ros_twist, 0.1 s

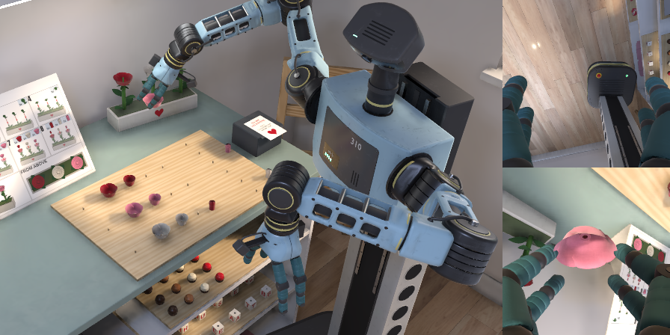R 351 -612 1006, 42 -29 -86, 59 80 1, 54, tips 18 -35 131, 19 35 131, -19 31 131, -19 -32 131. L 447 233 1110, 0 0 -100, 0 -100 0, 112, tips 19 66 131, 19 -66 131, -19 -66 131, -19 66 131. Base. Camera 960 917 2012, -43 -67 -61, -87 49 8

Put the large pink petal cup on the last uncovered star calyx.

right_twist: {linear: {x: -0.142, y: -0.175, z: 0.041}, angular: {x: -0.01, y: 0.00, z: -0.06}}
right_gripper: {position: 0.039}
right_thumb: {thumb_x: 0.000, thumb_y: 0.000, thumb_z: 0.000}
right_index: {index_x: 0.000, index_y: 0.000, index_z: 0.000}
right_middle: {middle_x: 0.000, middle_y: 0.000, middle_z: 0.000}
right_ring: {ring_x: 0.000, ring_y: 0.000, ring_z: 0.000}
left_twist: {linear: {x: 0.000, y: 0.000, z: 0.000}, angular: {x: 0.00, y: 0.00, z: 0.00}}
left_gripper: {position: 0.112}
left_thumb: {thumb_x: 0.000, thumb_y: 0.000, thumb_z: 0.000}
left_index: {index_x: 0.000, index_y: 0.000, index_z: 0.000}
left_middle: {middle_x: 0.000, middle_y: 0.000, middle_z: 0.000}
left_ring: {ring_x: 0.000, ring_y: 0.000, ring_z: 0.000}
cmd_vel: {linear: {x: 0.000, y: 0.000}, angular: {z: 0.00}}
